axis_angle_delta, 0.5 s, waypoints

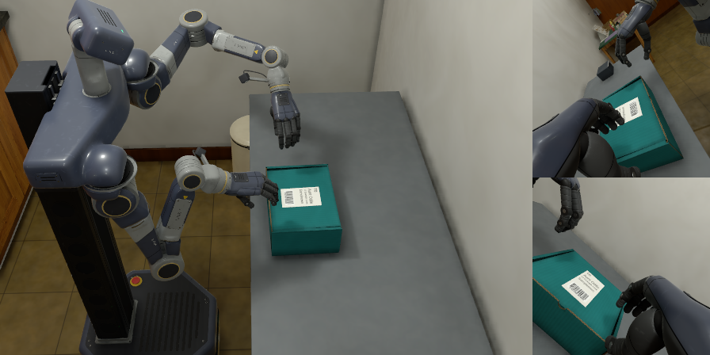R 426 -96 991, 35 8 -94, 91 20 35, 43, tips 15 18 125, 21 76 126, 4 76 125, -13 77 122, -28 79 110. L 491 149 1003, 2 -16 -99, -19 97 -16, 64, tips 15 -7 125, 21 -87 125, 4 -87 125, -13 -87 122, -27 -88 109. Base. Camera 415 -1113 2044, 2 72 -69, 100 -3 0

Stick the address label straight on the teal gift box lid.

right position: 1.0 -5.0 1.2; rotation: -0.07 0.64 0.76 3.7; gripper: 6.2; thumb: 0.0 -1.2 0.0; index: 0.0 1.2 0.0; middle: 0.0 1.2 0.0; ring: 0.0 1.1 0.0; little: 0.0 0.9 0.0
left position: -0.3 4.6 1.0; rotation: -0.50 -0.08 0.86 4.0; gripper: 7.8; thumb: 0.0 0.8 0.0; index: 0.0 -0.8 0.0; middle: 0.0 -0.8 0.0; ring: 0.0 -0.8 0.0; little: -0.1 -0.8 -0.2
base: 0.0 0.0 0.0
